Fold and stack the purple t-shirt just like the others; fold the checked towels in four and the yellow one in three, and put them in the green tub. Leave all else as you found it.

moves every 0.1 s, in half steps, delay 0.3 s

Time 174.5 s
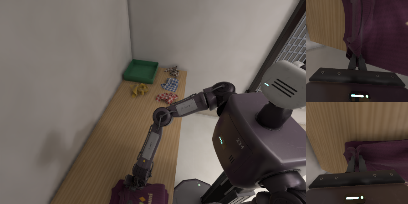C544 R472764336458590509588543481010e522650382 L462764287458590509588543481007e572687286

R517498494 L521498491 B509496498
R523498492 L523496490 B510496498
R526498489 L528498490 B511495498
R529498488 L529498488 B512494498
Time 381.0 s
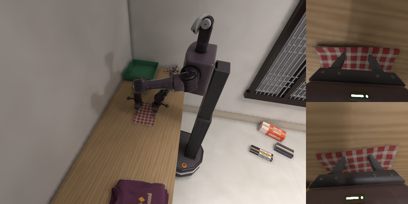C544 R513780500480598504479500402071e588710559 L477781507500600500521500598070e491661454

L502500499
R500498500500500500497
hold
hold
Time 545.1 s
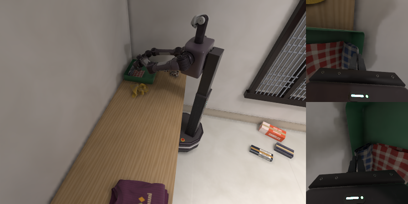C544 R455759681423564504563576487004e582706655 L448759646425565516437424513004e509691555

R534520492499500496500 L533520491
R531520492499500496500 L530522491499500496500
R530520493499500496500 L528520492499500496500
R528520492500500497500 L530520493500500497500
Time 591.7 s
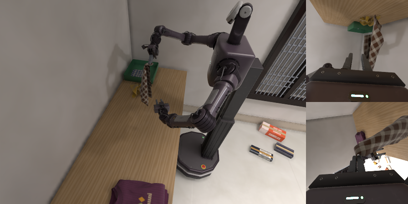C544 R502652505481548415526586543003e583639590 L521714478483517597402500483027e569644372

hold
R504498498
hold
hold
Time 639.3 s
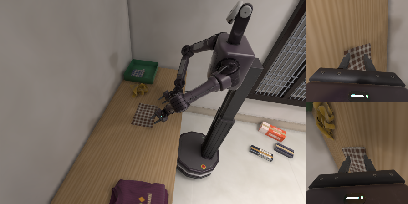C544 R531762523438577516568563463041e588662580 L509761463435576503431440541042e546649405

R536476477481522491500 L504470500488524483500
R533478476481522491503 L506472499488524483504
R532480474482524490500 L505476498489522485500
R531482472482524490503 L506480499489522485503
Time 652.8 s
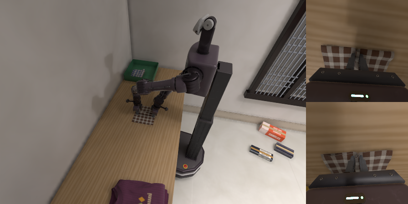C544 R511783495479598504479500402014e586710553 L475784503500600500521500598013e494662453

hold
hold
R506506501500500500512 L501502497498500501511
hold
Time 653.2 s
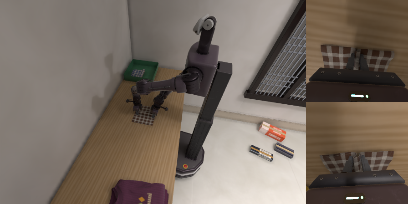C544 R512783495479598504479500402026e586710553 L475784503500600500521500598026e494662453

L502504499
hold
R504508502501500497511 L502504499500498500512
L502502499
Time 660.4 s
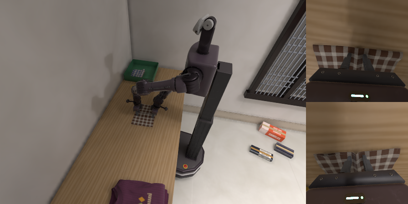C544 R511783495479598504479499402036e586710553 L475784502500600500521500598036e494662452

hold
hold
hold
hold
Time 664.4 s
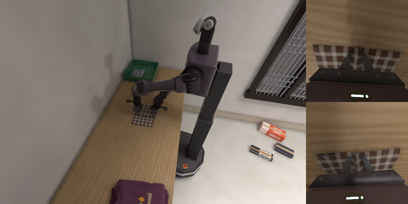C544 R511783495479598504479500402033e586710553 L475784502500600500521500598035e494662452

L501504497
R504508502502500499492 L501504497500500500494
hold
L502504499
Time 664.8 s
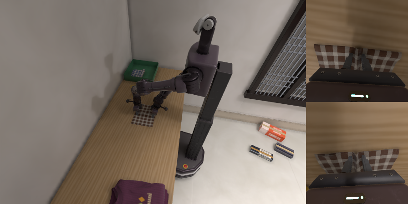C544 R511783495479598504479500402029e586710553 L475784502500600500521500598027e494662452

hold
R504508502500500500493 L502506499500500500493
hold
L501504497
hold
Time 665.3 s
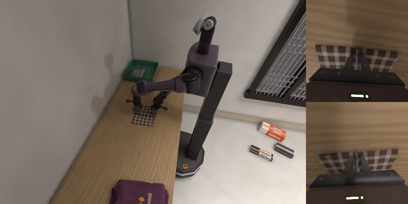C544 R511783495479598504479500402017e586710553 L475784502500600500521500598016e494662452

R504508502502500499492 L501504497500500500494
hold
L501506497500498500497
hold
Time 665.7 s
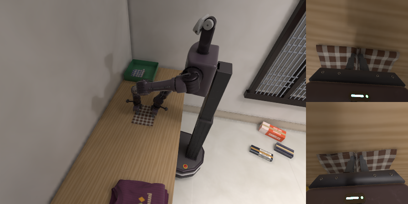C544 R511783495479598505479500402009e586710553 L475784502500600500521500598009e494662452

L501504497
R506508501
hold
L501504497499500503490
hold
L501504497500500500500
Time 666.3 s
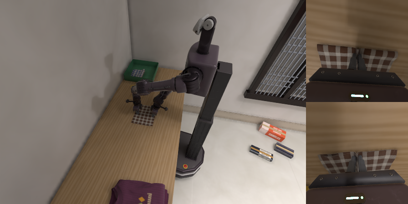C544 R511783495479598505479500402009e586710553 L475784502501600500521500598005e494662452

hold
hold
hold
hold
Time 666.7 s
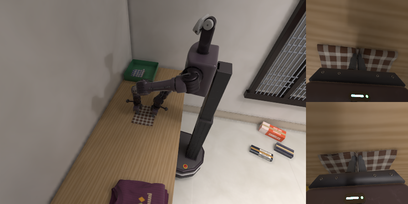C544 R511783495479598505479500402009e586710553 L475784502500600500521500598005e494662452

R504510502
L501506497
R506508501499500498500
hold
L501504497
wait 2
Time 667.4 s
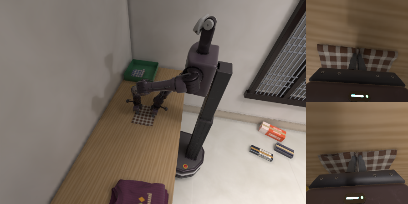C544 R511783495479598504479500402009e586710553 L475784502500600500521500598005e494662452

hold
L501506497
hold
L501504497
R504510502
hold
R506508501 L501506497
hold
hold
L501504497
hold
hold
hold
L501506497
R504510502
L501504497
hold
R506508501 L501506497
hold
hold
L501504497
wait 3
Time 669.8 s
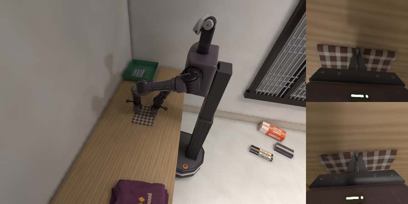C544 R511783495479598504479500402009e586710553 L475784502500600500521500598005e494662452

L501506497
hold
L501504497
R504510502
hold
R506508501 L501506497
hold
hold
hold
L501504497
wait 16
R506504501
hold
R503504501
hold
hold
hold
hold
hold
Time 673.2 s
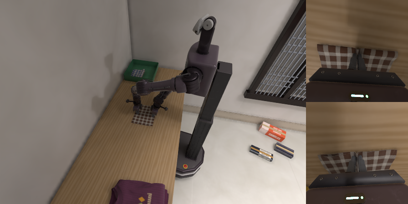C544 R511783495480598504479500402009e586710553 L475784502500600500521500598005e494662452

hold
hold
hold
hold
hold
R503502501
R503500501
hold
R503500501
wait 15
R503498501
hold
R502496499
hold
hold
R500498500
hold
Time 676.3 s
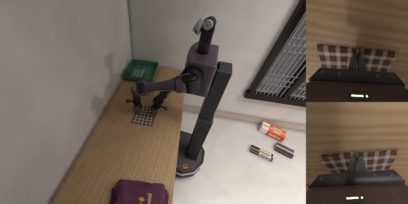C544 R511782495480598504479500402009e587710553 L475784502500600500521500598005e494662452

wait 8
R500504500
R500506500
R502506499
R503506501500500500505
R503506501
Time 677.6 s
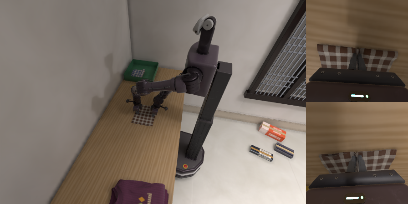C544 R511783495480598504479500402009e587710553 L475784502500600500521500598005e494662452

hold
hold
R503506501500500500493
R503506501500500500493 L501506497
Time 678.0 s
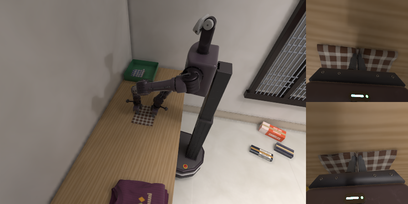C544 R511783495480598504479500402013e586710553 L475784502500600500521500598005e494662452

R503506501500500500493
hold
hold
hold
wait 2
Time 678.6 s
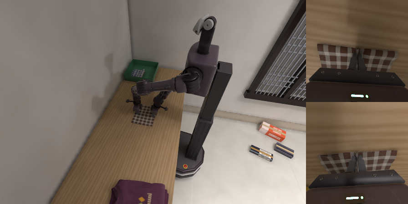C544 R511783495479598504479499402008e586710553 L475784502500600500521500598005e494662452

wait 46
L501504497
L501502497
R503502501 L501498497
R503498501 L502494499
R503492501 L502486499
R503484501 L503480501
R503480501 L503478501
R503480501 L504476500
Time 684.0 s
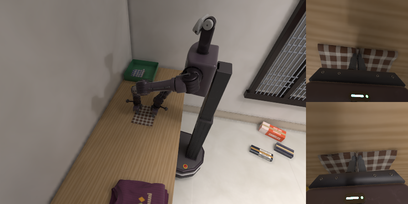C544 R511783495480598504479500402008e587710553 L475783502500600500521500598005e493661451

R502476499 L502474499
R500472500 L500470500
R502468499 L503466501
R502466499 L503464501
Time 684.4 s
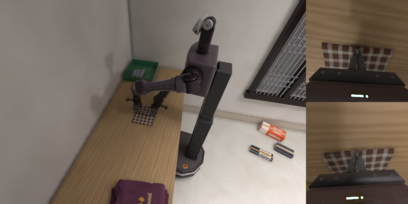C544 R511779495480598504479500402008e588710553 L475778502500600500521500598005e492658449

R502466499 L502466499
R503468501 L502468499
R503476501 L502476499
R502486499 L503486501
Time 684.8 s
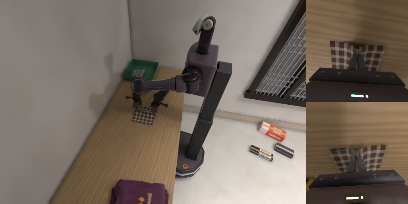C544 R511771495480598504479500402008e590711552 L475771502500600500521500598005e490653447

L503494501
hold
hold
hold
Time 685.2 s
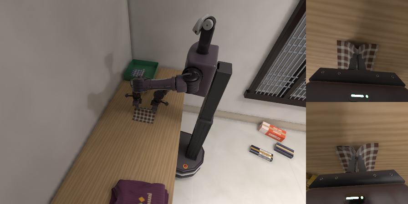C544 R511767495480598504479500402008e591711551 L475767502500600500521500598005e490651446

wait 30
R501492502 L500494500
R498486501 L500488500
R496478500500498500500 L496478500
R495470503 L494470501500498500500
R491464505500496500500 L489462502500496500500
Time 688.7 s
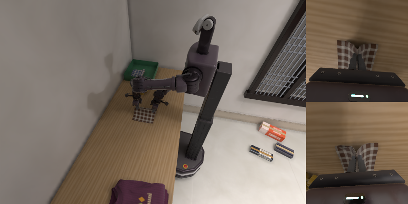C544 R511766495480598504479500402008e591711551 L475766502500600500521500598005e489650445

R487460506500494500500 L487460498500494500500
R486462508502494499500 L485462498500492500500
R486464508501492502500 L485464498500492500500
R486470508501490502500 L485468498500492500500
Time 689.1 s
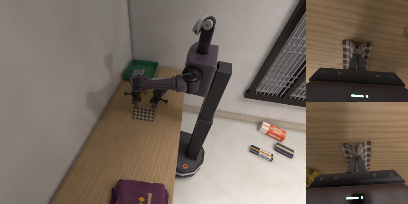C544 R509759496480598503482500402008e591712548 L472759503500600500519500598005e489646444

R487476513502488499500 L483474499500488500500
R484478517502486499500 L483478499503484501500
R483480522504482500500 L483480499506482501500
R484482527509478499500 L483482499509480499500e498492485
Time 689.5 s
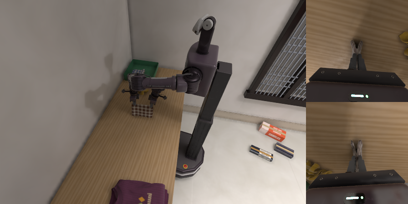C544 R505752498479598503488500401008e591712544 L469752502500600500512500599005e488643442

R482484532512476500500 L483484499512476500500
R480484536514474501500 L483484499513472502500
R479486539514470501500 L486486499513470502500
R479486541514468501500 L487486501514468503500
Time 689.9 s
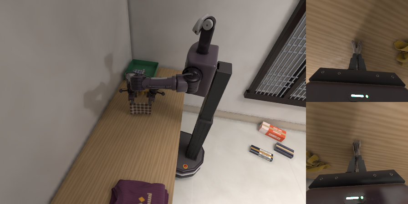C544 R501748503480598504503505400008e589712542 L464748502500600505497495600005e488641437

R477486542515468502500 L486486504515468505500
R472486543517468504500 L487486506518468506500
R469486545517468504500 L486486504516468507500
R468488543515470505500 L484486505513468506500
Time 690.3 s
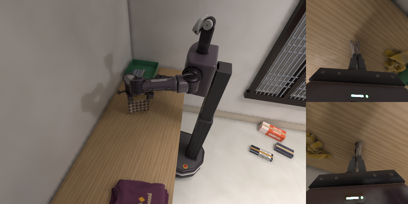C544 R496745512478597510526516405007e585711544 L460745502496599515474485595005e488643429

R467486542513470506500 L484484508514470508500
R464484541513472506500 L484484508512472509500
R463482539511474507500 L483484511511472507500
R460482539510474508500 L481484512510472508500
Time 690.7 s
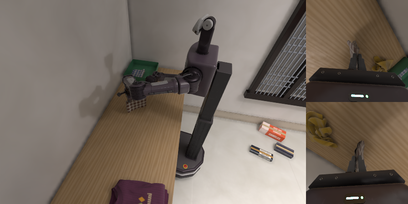C544 R488743521471595515547528416007e581709549 L456742503486596524453472584005e489644422

R457482541512474509500 L478482514511474510500
R454482540511474510500 L476482515511474510500
R451482539511474510500e462470552 L476482515509472511500
R449482539511474510500e460464557 L476482517510472513500
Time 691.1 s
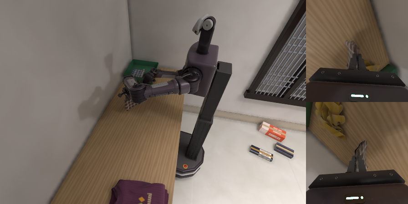C544 R479739530463591517561538431007e575706557 L452739505475593528438462569005e490646419

R447482540509474511500e464460560 L475482520508474514500
R445482541507474512500 L473480521507474512500e496502531
R443480540507474512500 L471480522507474512500e495500534
R440480540507474512500 L468480524507474515500
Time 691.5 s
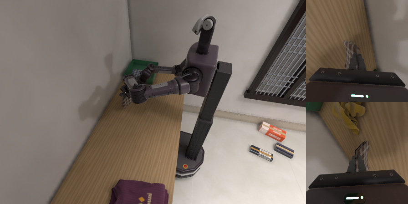C544 R467736538453587516571548448007e568699569 L445736509461588528429452552005e490647421

R437480539508474514500 L468482524507474515500
R435480540507474515500 L465480524507474515500
R434480538505474516500 L466480525505474516500
R433480537505476516500 L464480529504474514500
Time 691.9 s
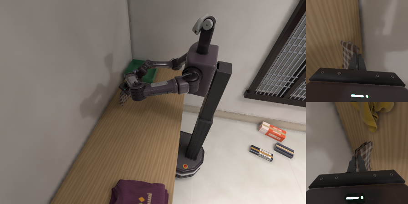C544 R453732547443581511575557466007e562690579 L438732514448582524426442534005e489648428

R431480540505476516500 L462480530504474514500
R428480540505474516500 L462480530503474517500
R429480537503474517500 L462480533502474518500
R436480530502478515500 L466482528501476513500
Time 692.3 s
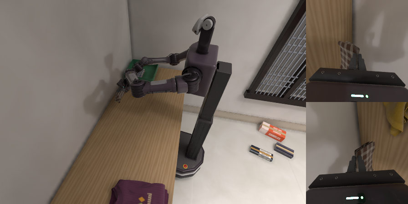C544 R438728556433574502573566483007e557682583 L429728520435575515427434517004e489650440

R448484523500484512500 L473484524500482512500
R465488515501488509500 L481488514501488509500
R481490507501492506500 L490490506501492506500
R494494501
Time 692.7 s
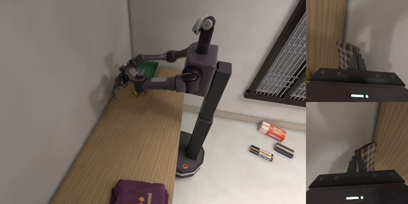C544 R422724565426566491567574497007e550675581 L421724528426567503433426503004e492653455

L503496498
hold
R503498498
hold
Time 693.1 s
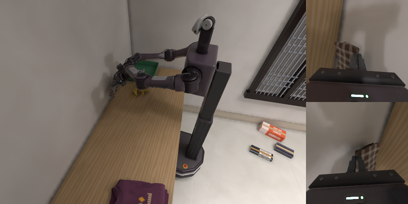C544 R418723567424564487564577500007e547673580 L418723530423564499436423500004e493653458

hold
L502498496
R504496495
hold
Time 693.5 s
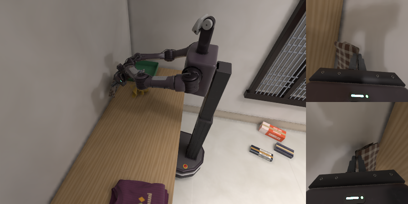C544 R418723567424564487564577500007e547673580 L418723530423564499436423500004e493653458

L502498496
hold
hold
R503498498
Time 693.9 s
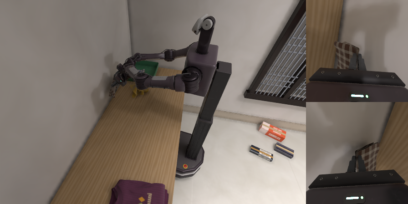C544 R418723566424564487564577500007e547673580 L418723530423564500436423500004e493653458

hold
B500499499
B502493497
B505483494
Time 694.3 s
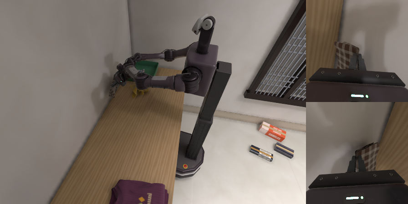C544 R418723566424564487564577500007e547673580 L418723529423564500436423500004e493653458

B507473490
B509465487
B511458484
B513451481
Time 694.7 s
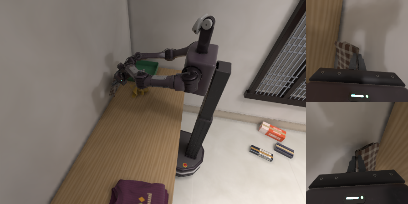C544 R420723575424564489564577500007e550673588 L419723538424564501436424501004e493653467

B514447479
B515444478
B515442478
B515442478
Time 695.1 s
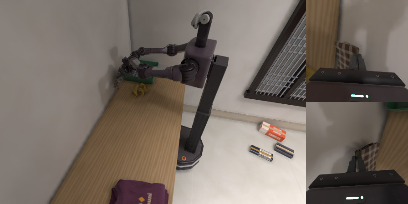C544 R428723608423564493564577495007e558673612 L425723571424564505436424505004e495653494

B514444478
B514447479
B513452481
B511458484
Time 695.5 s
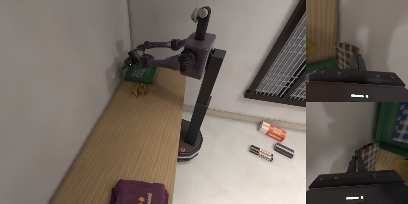C544 R440723646423564498564577491007e570673641 L435723610424564510436424509004e498653528

B509466487
B507474490
B504483493
B502492497
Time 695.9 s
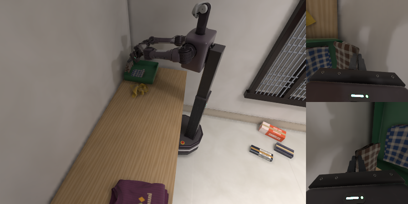C544 R450723674423564502563577488007e580673662 L443723638425564514437423513004e502653552

hold
hold
hold
hold
